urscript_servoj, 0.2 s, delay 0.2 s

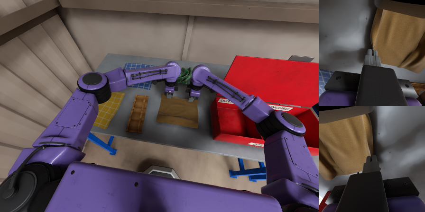R joints 75 28 100 80 -71 -109 -2, 574 -117 37, 4 0 -100, 100 -3 4, 2. L joints 89 11 79 67 -61 -94 -8, 580 19 37, 5 0 -100, -100 3 -5, 3. Torso joints 747. Base. Head 9 56. Camera 121 11 600, 55 8 -83, 15 -99 0
servoj([1.3072, 0.4936, 1.7529, 1.4044, -1.2354, -1.8952, -0.0402]) # right
rq_move(249) # right
servoj([1.5591, 0.1948, 1.3842, 1.1706, -1.0576, -1.6349, -0.1369]) # left
rq_move(248) # left
set_torso([0.747])
set_base([0.000, 0.000, 0.0000])
set_head([0.1514, 0.9783])

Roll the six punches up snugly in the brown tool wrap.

servoj([1.3350, 0.6112, 1.7621, 1.6765, -1.2473, -1.9267, 0.1230]) # right
rq_move(247) # right
servoj([1.6639, 0.3169, 1.3577, 1.4752, -1.1092, -1.5990, 0.0343]) # left
rq_move(246) # left
set_base([0.000, 0.000, -0.0006])
set_head([0.1512, 0.9763])
